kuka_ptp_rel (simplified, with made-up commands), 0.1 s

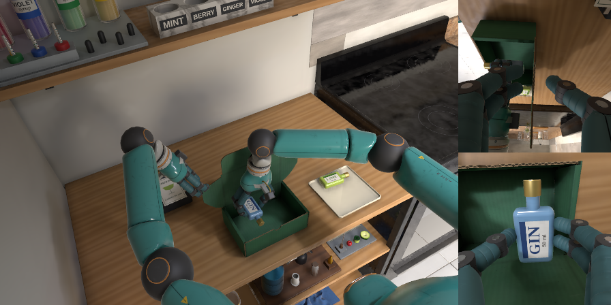R joints 101 26 -70 64 94 -86 -28, 543 42 997, 2 15 -99, 4 99 15, 41, tips 0 -29 145, 12 29 146, -12 29 146. L joints 97 44 -52 42 106 -98 -159, 620 162 1101, -2 -50 -86, 100 -5 0, 26, tips 0 22 146, 12 -21 147, -12 -21 147. Torso joints 473. Base. Camera -3 349 1799, 66 -31 -68, -49 -87 -8

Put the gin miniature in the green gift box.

R: PTP_REL {A1 -1.01, A2 -0.32, A3 -0.26, A4 -0.30, A5 -0.72, A6 0.81, A7 -0.38}
R: GRIP(26.2)
L: PTP_REL {A1 0.06, A2 -0.09, A3 -0.03, A4 -0.15, A5 -0.03, A6 -0.01, A7 -0.05}
L: GRIP(26.2)
